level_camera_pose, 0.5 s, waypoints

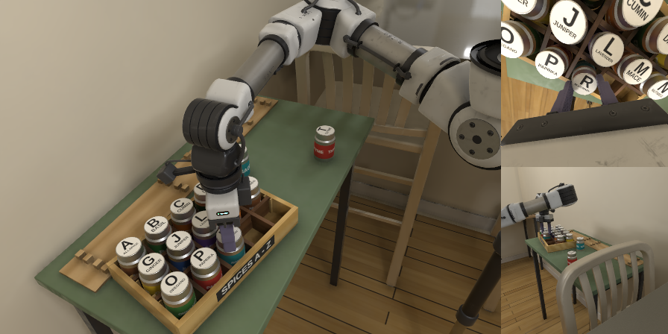R -71 494 438, 0 100 0, -9 0 100, 43. Base. Camera 585, -4 62 78, 100 7 0
R482624360500600500491500600043 B500500500

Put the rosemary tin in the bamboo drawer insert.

R482625360501600501490500600058
